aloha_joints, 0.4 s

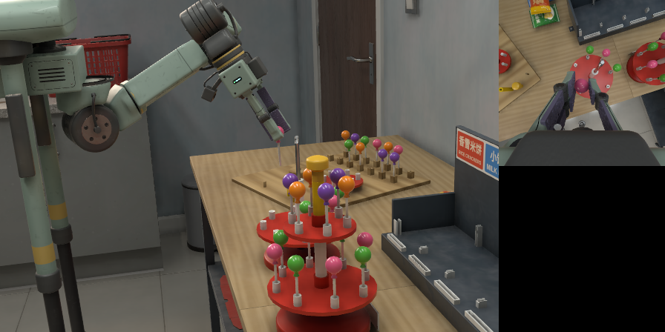R joints -18 115 66 115 88 96 98, 597 -315 257, 48 -15 -87, -31 -95 -1, 22. Torso joints 616. Base. Camera 358 -1520 544, 14 95 -28, 98 -17 -6
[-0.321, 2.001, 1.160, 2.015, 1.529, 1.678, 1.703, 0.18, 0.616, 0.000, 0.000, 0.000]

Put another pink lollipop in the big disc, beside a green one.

[-0.093, 1.929, 1.280, 1.969, 1.652, 1.654, 1.657, 0.14, 0.616, 0.000, 0.000, 0.000]
